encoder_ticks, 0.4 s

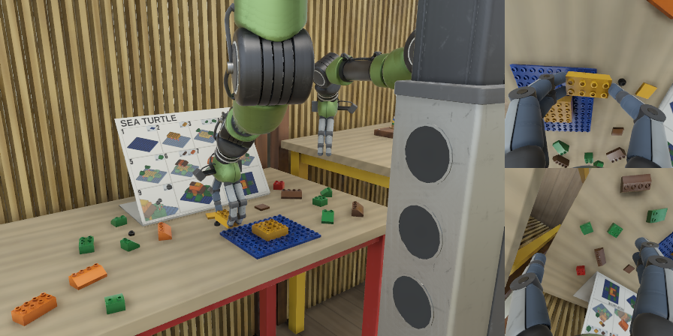R joints -6 12 77 -30 -61 -128, 588 -215 162, 0 0 -100, -80 60 0, 126, tips 0 -75 146, 12 74 147, -12 74 147. L joints -14 -8 81 -25 -38 -141, 444 161 57, 0 1 -100, 99 17 1, 57, tips 0 36 145, 12 -38 147, -12 -38 147. Torso joints 811. Base. Camera -451 475 438, 88 -38 -27, -40 -92 -1
1977,2179,2922,1703,1357,589,126,0,-75,146,12,74,147,-12,74,147,1888,1955,2972,1759,1616,443,57,0,36,145,12,-38,147,-12,-38,147,811,0,0,2048

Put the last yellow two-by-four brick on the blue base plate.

1977,2181,2919,1702,1358,589,126,0,-75,146,12,74,147,-12,74,147,1748,1890,3033,1659,1545,643,42,0,1,132,12,-6,138,-12,-6,139,811,0,0,2048
